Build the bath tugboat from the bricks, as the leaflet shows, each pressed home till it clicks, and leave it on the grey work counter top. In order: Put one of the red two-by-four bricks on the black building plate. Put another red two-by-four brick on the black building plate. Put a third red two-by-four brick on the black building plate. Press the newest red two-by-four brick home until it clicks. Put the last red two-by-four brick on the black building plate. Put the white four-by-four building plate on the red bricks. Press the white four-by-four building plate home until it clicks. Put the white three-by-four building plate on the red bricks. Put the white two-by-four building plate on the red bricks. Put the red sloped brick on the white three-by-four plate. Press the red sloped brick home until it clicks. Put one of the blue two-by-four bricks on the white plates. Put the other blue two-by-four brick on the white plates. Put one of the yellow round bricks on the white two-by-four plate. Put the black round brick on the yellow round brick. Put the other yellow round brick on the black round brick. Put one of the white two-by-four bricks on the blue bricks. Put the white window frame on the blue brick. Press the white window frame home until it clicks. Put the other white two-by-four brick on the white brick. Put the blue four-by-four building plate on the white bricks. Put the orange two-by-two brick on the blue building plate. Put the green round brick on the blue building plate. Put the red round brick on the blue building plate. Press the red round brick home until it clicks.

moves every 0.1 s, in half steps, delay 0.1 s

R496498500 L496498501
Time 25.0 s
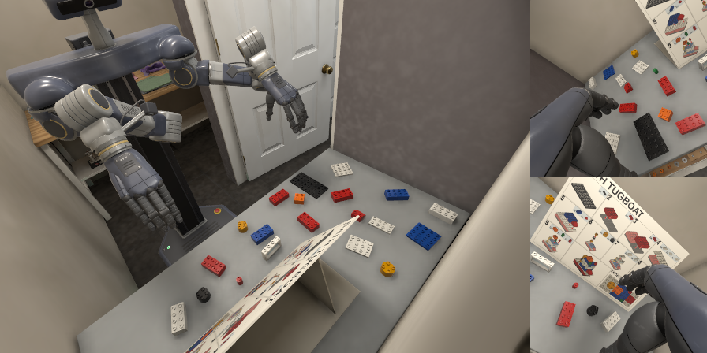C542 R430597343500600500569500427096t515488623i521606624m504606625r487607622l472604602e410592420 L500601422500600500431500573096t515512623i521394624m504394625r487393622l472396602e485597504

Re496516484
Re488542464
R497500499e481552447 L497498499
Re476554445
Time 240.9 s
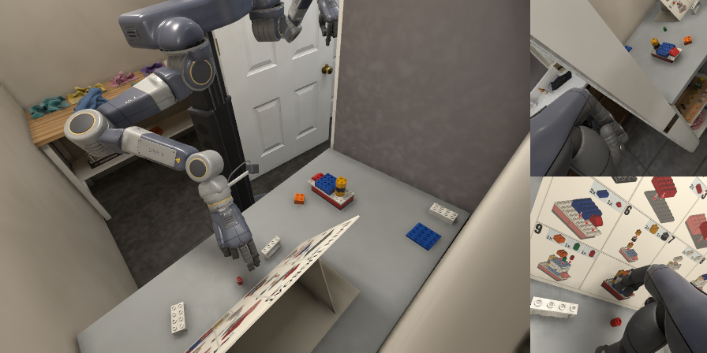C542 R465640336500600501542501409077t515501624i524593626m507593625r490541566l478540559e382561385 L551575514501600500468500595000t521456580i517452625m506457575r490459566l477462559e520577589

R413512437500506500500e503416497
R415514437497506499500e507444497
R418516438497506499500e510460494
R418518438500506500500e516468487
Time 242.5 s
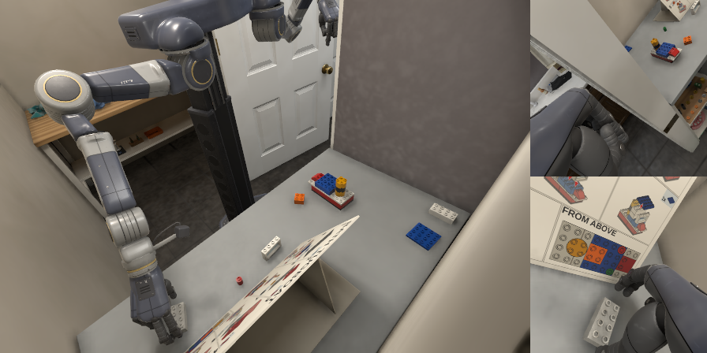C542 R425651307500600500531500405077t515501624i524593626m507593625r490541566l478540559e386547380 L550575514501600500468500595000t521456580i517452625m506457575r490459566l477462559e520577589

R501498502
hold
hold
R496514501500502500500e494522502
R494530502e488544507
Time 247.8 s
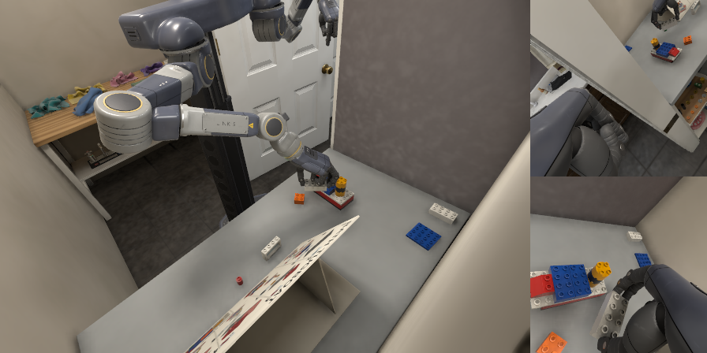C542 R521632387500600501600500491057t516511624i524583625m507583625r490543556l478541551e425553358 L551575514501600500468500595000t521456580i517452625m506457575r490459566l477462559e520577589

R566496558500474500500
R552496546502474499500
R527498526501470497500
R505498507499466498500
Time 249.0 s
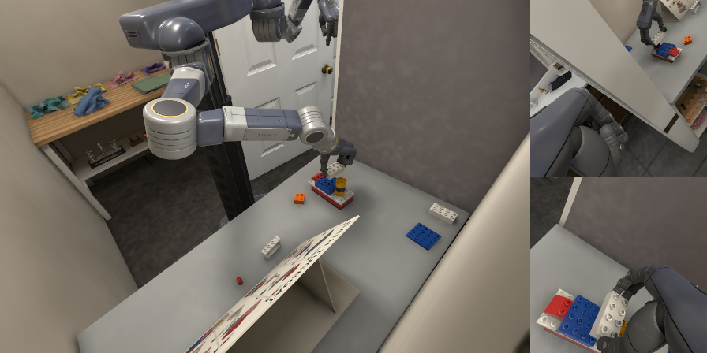C542 R535631398499600501580501560057t516511624i524583625m507583625r490543556l478541551e446558357 L551575514500600500468500595000t521456580i517452625m506457575r490459566l477462559e520577589

hold
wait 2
R496500500
R495500498
hold
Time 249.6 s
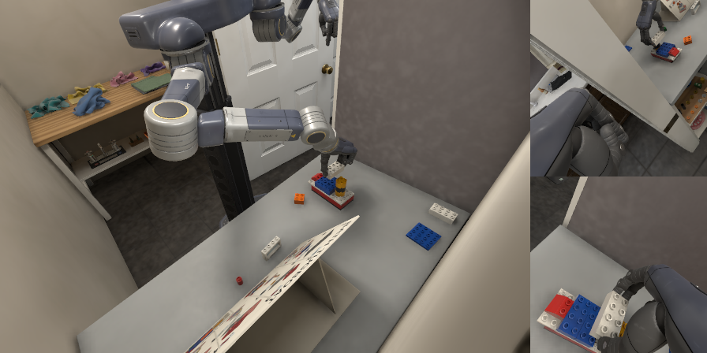C542 R535631398499600500579501561057t516511624i524583625m507583625r490543556l478541551e446559357 L551575514501600500468500595000t521456580i517452625m506457575r490459566l477462559e520577589

Rt502542488i498478497
hold
hold
R497518503499498496500e500504500
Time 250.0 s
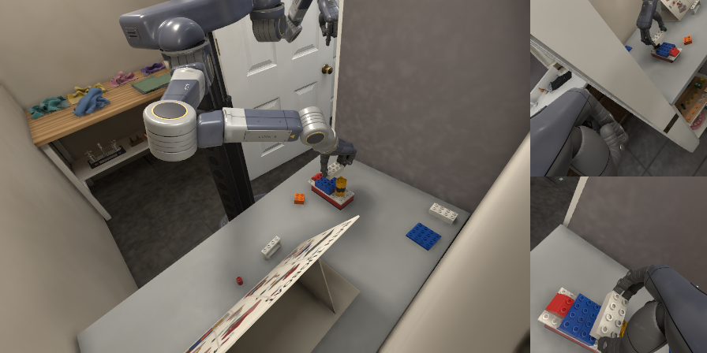C542 R535631398499600500579501561057t516511624i524583625m507583625r490543556l478541551e446559357 L551575514501600500468500595000t521456580i517452625m506457575r490459566l477462559e520577589

R496536506
R498542505497498497500
R498538501
R498528501
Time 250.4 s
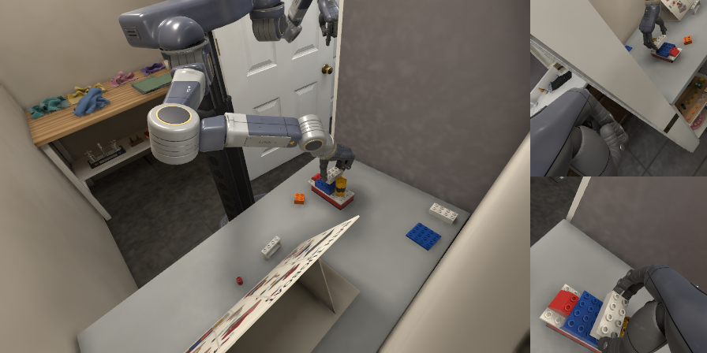C542 R535638399500600499578500562057t516511624i524583625m507583625r490543556l478541551e447562357 L551575514501600500468500595000t521456580i517452625m506457575r490459566l477462559e519577589

R499520498
R499514498
R499508498
hold
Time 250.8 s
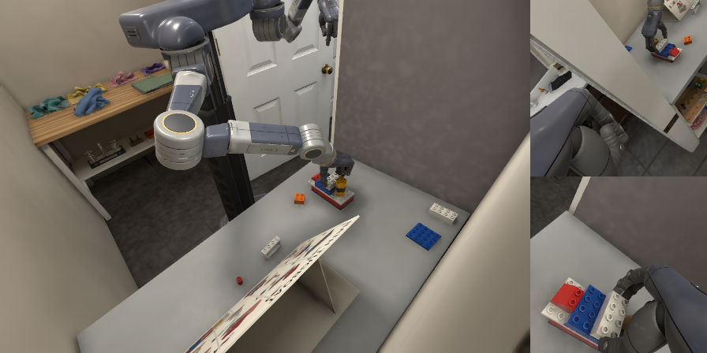C542 R535643399501600499578500562057t516511624i525583625m507583625r490543556l478541551e447566357 L551575514501600500468500595000t521456580i517452625m506457575r490459566l477462559e519577589

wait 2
R498504501
R498508501
R497514499
R497520499e503508501
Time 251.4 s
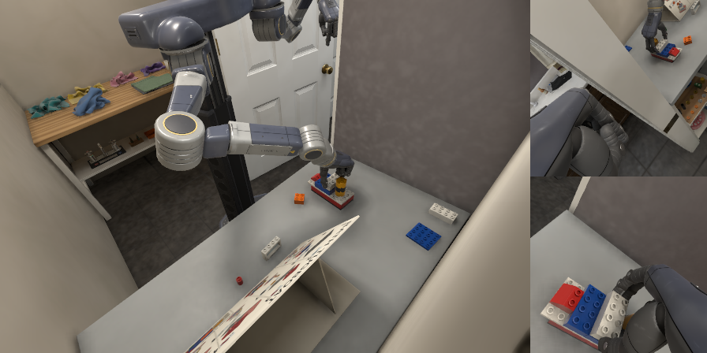C542 R535643399501600499578500562057t515511624i524583625m507583625r490543556l478541551e447566357 L550575514501600500468500595000t521456580i517452625m506457575r490459566l477462559e519577589

R497526499e503510501
R497532499e505514502
R497534499
R497536497
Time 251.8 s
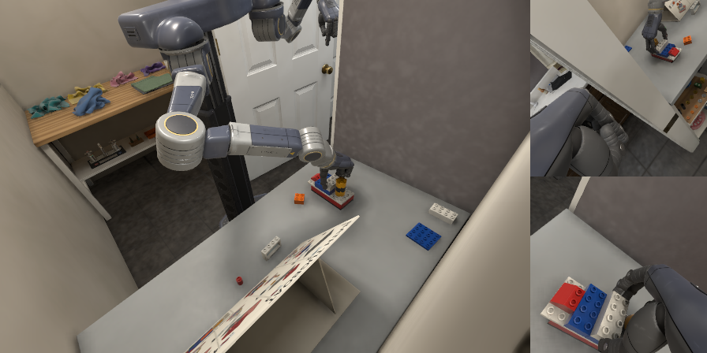C542 R535645399502600499578499562057t515510624i524582625m506582624r490543556l478541551e448567357 L550575514501600500468501595000t521456580i517452625m506457575r490459566l477462559e520577589

R495534498i498481497m499481496
R495530498
hold
hold
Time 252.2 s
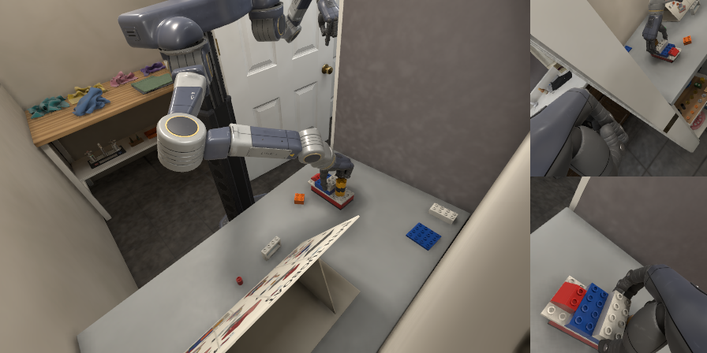C542 R536646399502600499578499562057t515509624i524581625m506581624r490543556l478541551e448568358 L550575514501600500468501595000t521456580i517452625m506457575r490459566l477462559e520577589

R497514497
R495500498t503535493i498486498m500486497
R497500497501500502500t501512500i499495500m500495500
R497500497t500499500i501500500m500500499
Rt500498500i500502500m500501500
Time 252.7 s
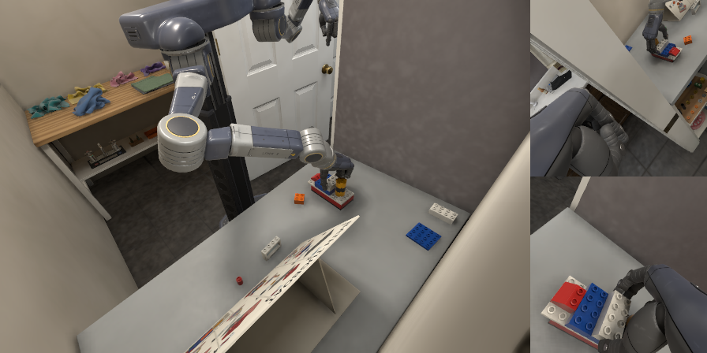C542 R536646399501600499578500562059t515508624i524582625m506582624r490543556l478541551e447568358 L551575514500600500468500595000t521456580i517452625m506457575r490459566l477462559e520577589

Rt500497500i500503500m500503500
Rt500496499i500504500m500504500
Rt500493500i500507500m500509501r500500503l500500503
Rt500497500i500505500m500506501r500499504l500499503
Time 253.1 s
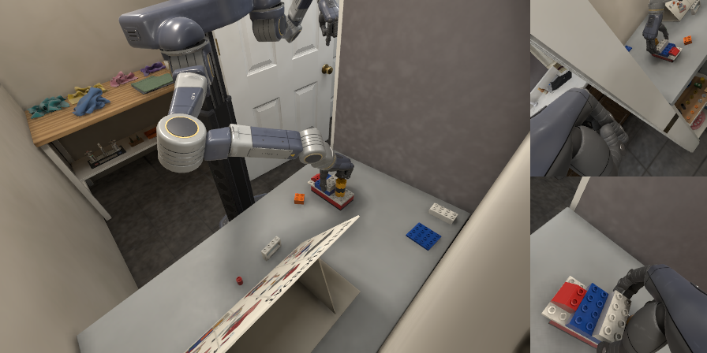C542 R535646398501600499578500562065t515505624i524585625m506585624r490543556l478541551e447568358 L551575514501600500468500595000t521456580i517452625m506457575r490459566l477462559e520577589

Rm500502501r500498507l501498506
Rt500502500r500499504l500499504
R498496501t500502500r500501503l500500503
R498484501r500500502l500500502
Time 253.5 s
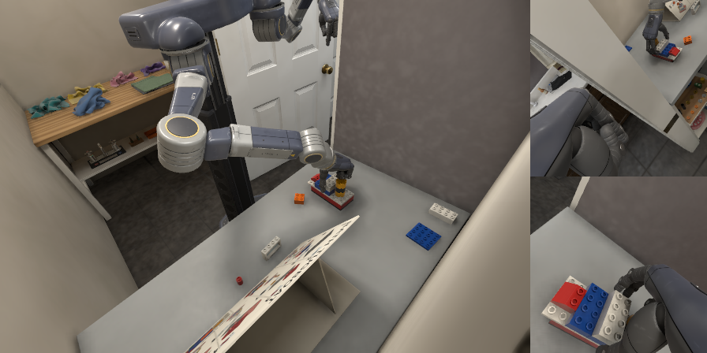C542 R535646398501600499578500562073t515502624i524590625m506590625r490541562l478540556e447568358 L551575514501600500468500595000t521456580i517452625m506457575r490459566l477462559e520577589

R498474501r500500502
R498482501
R498494501r500499501l501500501
Rr500499501
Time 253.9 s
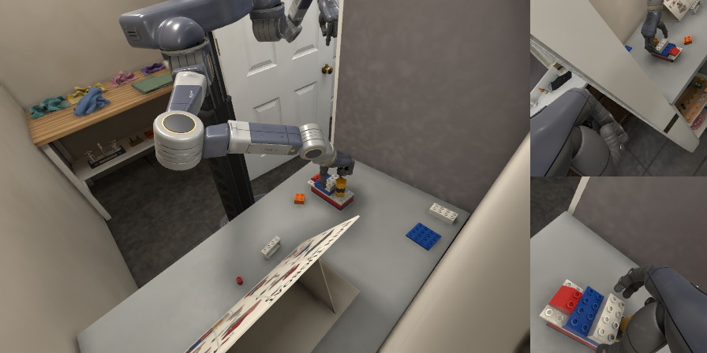C542 R535642398501600499578500562072t515503624i524590625m506590625r490541565l478540558e447566357 L551575514501600500468500595000t521456580i517452625m506457575r490459566l477462559e520577589

hold
R498494501r500500501l500499501
R496474501e501476497
R493454498500502500500t500506500i500495500m500496500
R479456489500512500500t500513500i500487500m500488500
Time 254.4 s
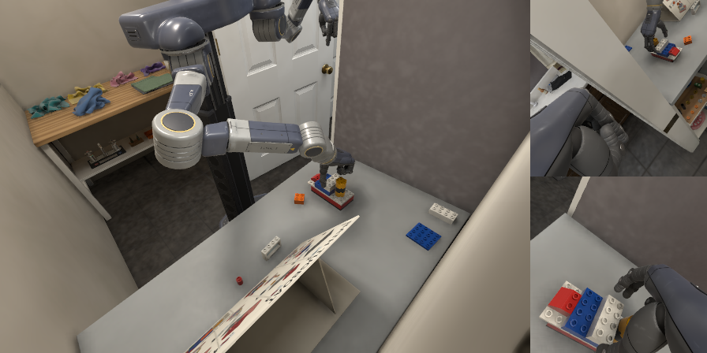C542 R535640398501600499578500562072t515503624i524590625m506590625r490540566l479539560e447563357 L551575514500600500468500595000t521456580i517452625m506457575r490459566l477462559e520577589

R463470478500524500500t500513500i500487500m500488500
R452482470500530500500t500512500i500488500m500488500
R446490467500534500500t500510500i500490500m500489500e443456503
R448494467502534499500t500508500i500495500m500495500e449454507
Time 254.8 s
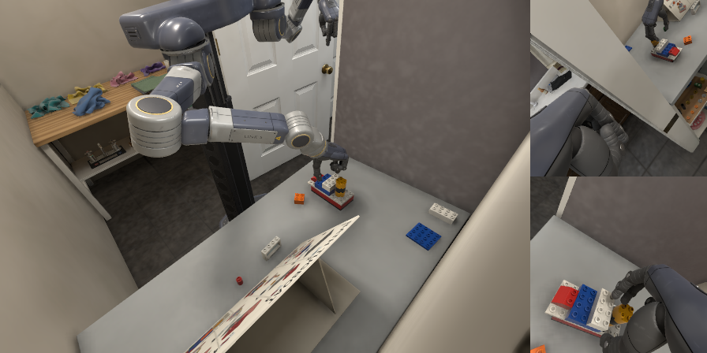C542 R527632393500600499589500546041t515518624i524574625m506575625r490540566l479539560e434552357 L551575514500600500468500595000t521456580i517452625m506457575r490459566l477462559e520577589

R450494466502534499500t500502500i500496500m500495500e448458510
R449496464500534500500t500502500e451462513
R449498464500534500500t501506499i499495499m500495499r500500499l500500499
R451502463500534500500t500502500i500499500m500499500r500499500
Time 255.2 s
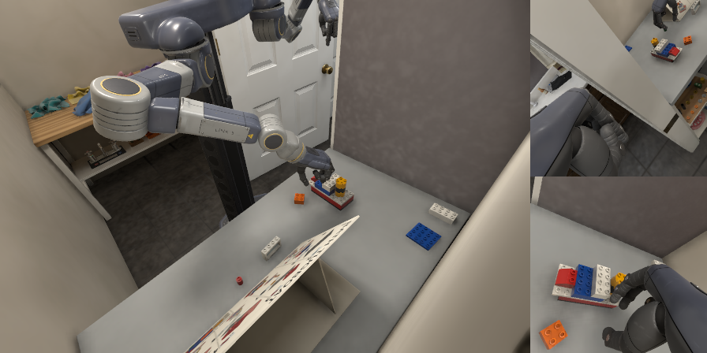C542 R517631386501600499597500524031t515523624i524569625m506569625r490540566l479539560e425545359 L551575514500600500468500595000t521456580i517452625m506457575r490459566l477462559e520577589

R452504461500536500500t500506499i499496500m500497499r500500499
R455506457501536502500t500498501i500502501m500502501r500500501l501500500
R455510457501534502500
R457512457500534500500
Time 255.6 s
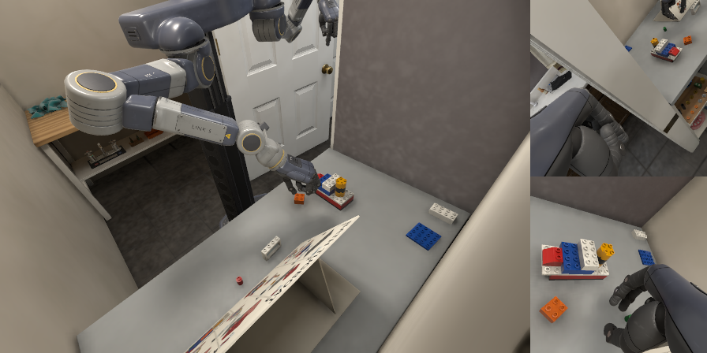C542 R507632378500600499600500497024t515528624i523566625m506567625r490540566l479539559e413544363 L550575514501600500468500595000t521456580i517452625m506457575r490459566l477462559e520577589

R459514456500534500500
R459516456500534500500e453534523
R460520453500536500500e458538523
R461522451500536500500
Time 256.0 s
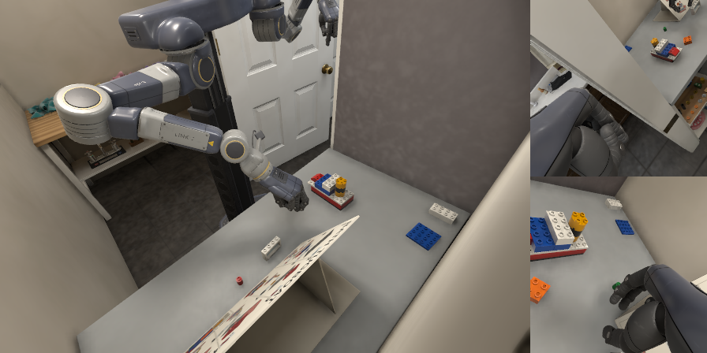C542 R498636368500600500596500471029t515525625i524569626m506569626r490540567l479539559e401552368 L550575514501600500468500595000t521456580i517452625m506457575r490459566l477462559e520577589

R463524450500534500500
R463526450500534500500
R463526450498534501500
R466526451498534501500
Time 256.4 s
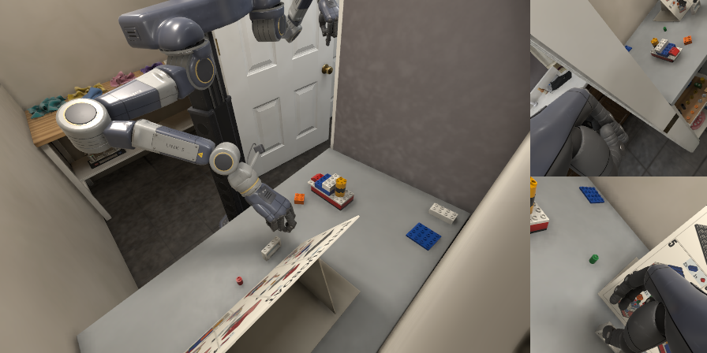C542 R489641357500600500584500447029t515525625i524569626m506569626r490540567l479539559e393561373 L551575514500600500468500595000t521456580i517452625m506457575r490459566l477462559e520577589

R471524458500530500500
R482514475500516500500
R493504494
hold
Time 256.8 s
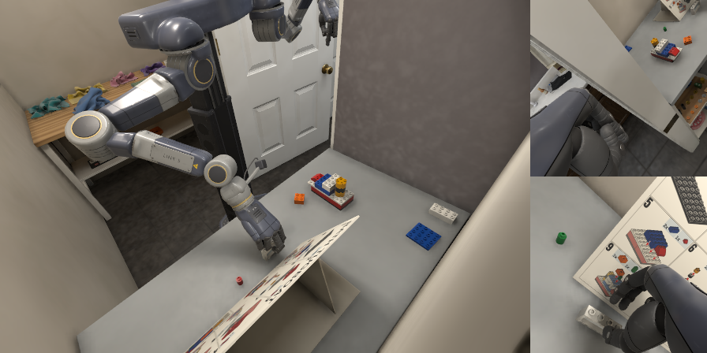C542 R483646348500600500572500430029t515525625i524569626m506569626r490540567l479539559e391569377 L550575514501600500468500595000t521456580i517452625m506457575r490459566l477462559e520577589

hold
hold
hold
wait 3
R498514505500502500500e501510502
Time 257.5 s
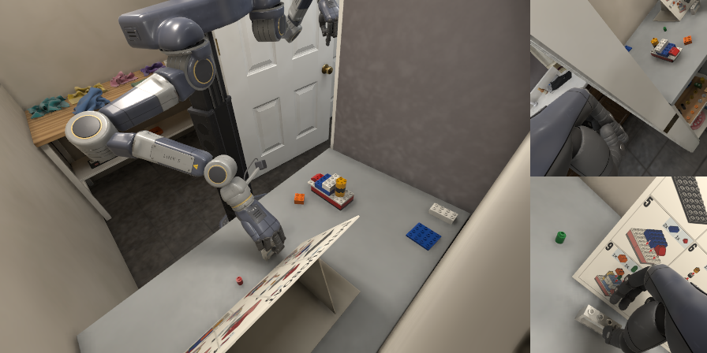C542 R483646348500600500572500431029t515525625i524569626m506569626r490540567l479539559e391569377 L551575514501600500468500595000t521456580i517452625m506457575r490459566l477462559e520577589

R497528510e500524506
R498528507e500526506
R499520503e501518504
R498510501e501508502
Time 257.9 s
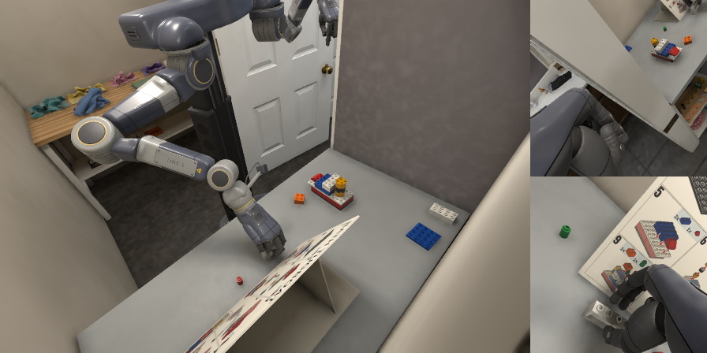C542 R483651349500600500571500430029t515525625i524569626m506569626r490540567l479539559e391573378 L550575514501600500468500595000t521456580i517452625m506457575r490459566l477462559e520577589

Re498502501
hold
Rt500506500i500494500m500495500
Rm500494500
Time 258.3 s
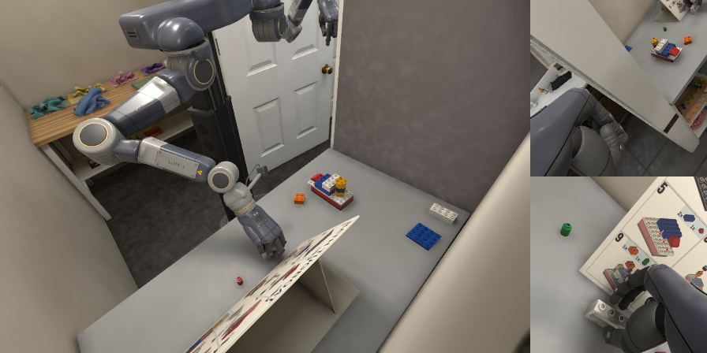C542 R483652349500600500571500430029t515525625i524569626m506569626r490540567l479539559e391574378 L551575514501600500468500595000t521456580i517452625m506457575r490459566l477462559e520577589

Rt500506500i500493500m500494500
Rt500506500i500493500m500494500
Rt500505500i500493500m500494500
Rm500494499
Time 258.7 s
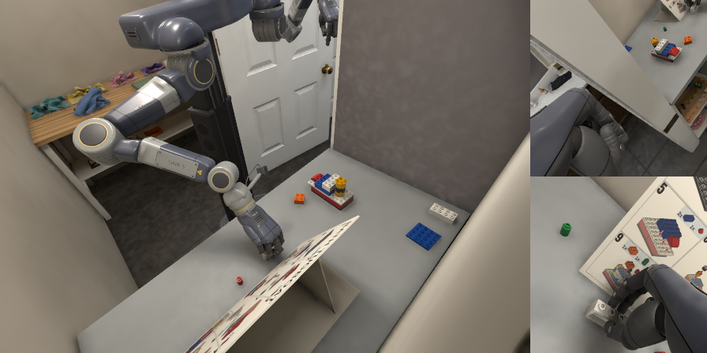C542 R483652349500600500571500430013t515532625i524560626m506561626r490540567l479539559e391574378 L551575514501600500468500595000t521456580i517452625m506457575r490459566l477462559e520577589

Rt500507498i499496498m500497498r500500499
Rt501517494i498492497m500494497r500500497l500501498
Rt503526489i498488495m499490495l500500497
Rt503527489i498486495m499488494r500500497
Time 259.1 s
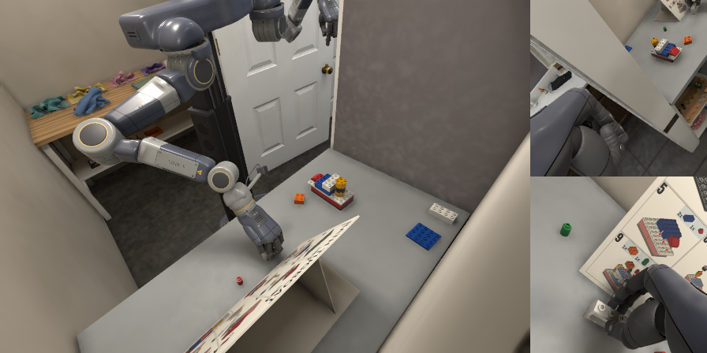C542 R483652349500600500571500430010t515534624i524559626m506560626r490540564l479539557e391574378 L551575514501600500468500595000t521456580i517452625m506457575r490459566l477462559e520577589

Rr500500497l501500498
Rr500500497l501501498
Rr500500497l501501498
hold
